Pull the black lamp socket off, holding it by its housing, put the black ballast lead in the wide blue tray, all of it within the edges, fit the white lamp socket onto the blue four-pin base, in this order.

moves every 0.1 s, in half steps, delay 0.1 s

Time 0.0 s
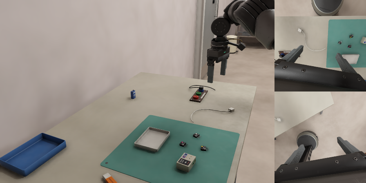C522 R684582554500600500567500575110e742502528 L583589501500600500433500425110e587518438

hold
B505500500
B517500500
B532500500
B545500500
B553500500
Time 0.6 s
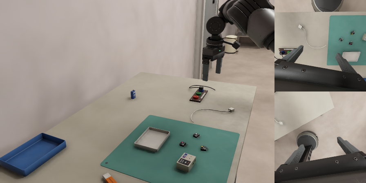C522 R678581560499600500567500575110e737502533 L576589507499600500433500425110e582518442

B553500500
B549500500
B539500499
B524500499
B508500497
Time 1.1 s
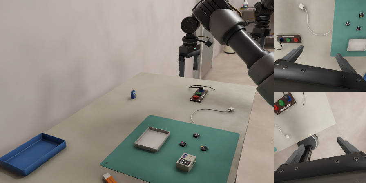C522 R658582578500600500567500575110e717502550 L556590525500600500433500426110e562518460

R507496493 B500500488
B499500472
B500500455
R503504506 L501502507 B500500443
B500500436
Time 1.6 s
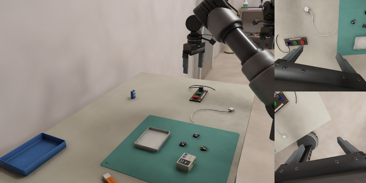C522 R673581577500600500574500567110e725502547 L566589534500600500426500433110e564518469

B500500432
R503496494 B500500433
B500500440
B500500452
R496500501 B500500467
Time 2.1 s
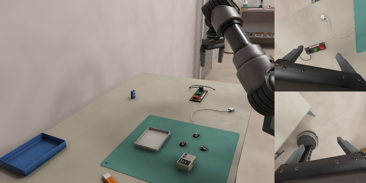C522 R707582570500600500588500548110e751502528 L594589554500600500412500452110e575518491

R496500501 B500500484
R493498501 L494500497
R494498500
hold
hold
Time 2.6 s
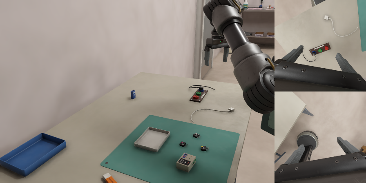C522 R712581568500600500590500544110e757502522 L598589557500600500410500456110e579518497

hold
L498504504503516500500e496490493
L496508507506536497496
L491514511509558497500
L491518517511574498493e472496488
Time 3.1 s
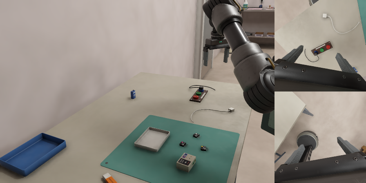C522 R713582568500600500590500544110e757502522 L598590558501600502404502471107e578517495

L489522521514584498500e471494486
L489522521517590501496
L489520521518592502500
L489520521520594503497
L489522521521592505500
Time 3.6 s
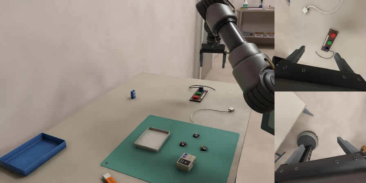C522 R712582568500600500590500544110e756502522 L595596563507599513410500544096e571516493

L489522521522592509497e479498489
L491522522524592511500e479500492
L491522522525592512497e472512496
L489522521525592515500e462522500
L489522521528590518497e465522500
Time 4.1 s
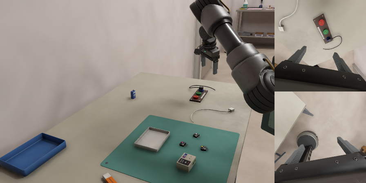C522 R713582568500600500590500544110e756502522 L593602569514596524470481594090e565517492

L488522522529588519500e463524502
L489522521529588522496e466526502
L489522521530588524500e466528502
L489520521532586525497e472522499
L489520521532584528500e472524499
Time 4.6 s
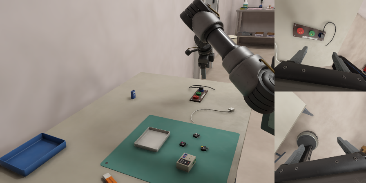C522 R712582568500600500590500544110e756502522 L591607573519592534540461583083e556523492

L489520521533584529497e473524501
L489522521534584531500e467532500
L489522521537584534497e469530499
L491522520537582537500e470532500
L489520521537578537497e473532501
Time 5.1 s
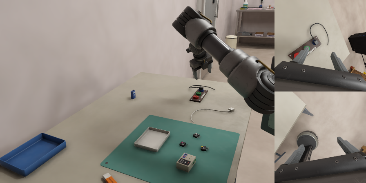C522 R712582568500600500590500544110e756502522 L588612579525586545593465514074e549530492

L491520520534574536500e475534499
L491518517533566535500e477530499
L493512512527552529500
L495508510521536519500
L497504506511518509500e490512498
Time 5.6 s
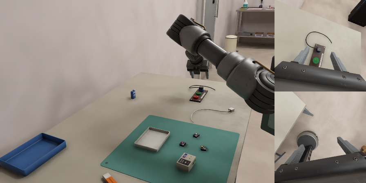C522 R712582568500600500590500544110e756502522 L586617584529580553590496456071e544537492

hold
hold
hold
hold
L504518502500500500485
L508538503500500500470
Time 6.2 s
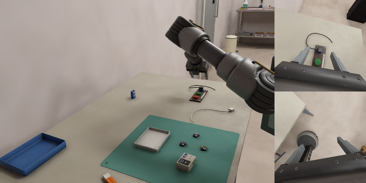C522 R712582568500600500590500544110e756502522 L586617584530579554587500451071e543538492

L512554507
L512556510500498500477
L510552510
L508542509
L505532509
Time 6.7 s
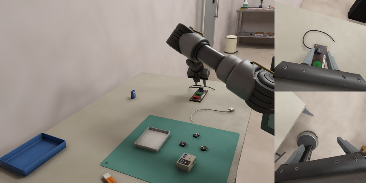C522 R712582568500600500590500544110e756502522 L588629586530579554588500452039e544546497

L504528507
L503518506
hold
hold
hold
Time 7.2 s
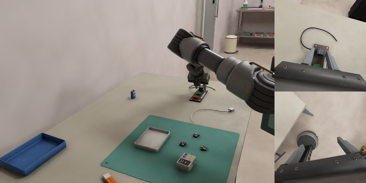C522 R712582568500600500590500544110e756502522 L589635588530579554588500452039e546551499

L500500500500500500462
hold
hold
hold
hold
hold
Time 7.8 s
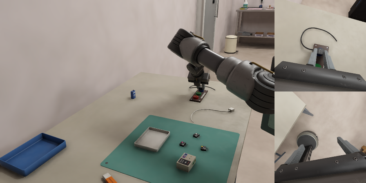C522 R712582568500600500590500544110e756502522 L589634587530579554588500452022e545551499

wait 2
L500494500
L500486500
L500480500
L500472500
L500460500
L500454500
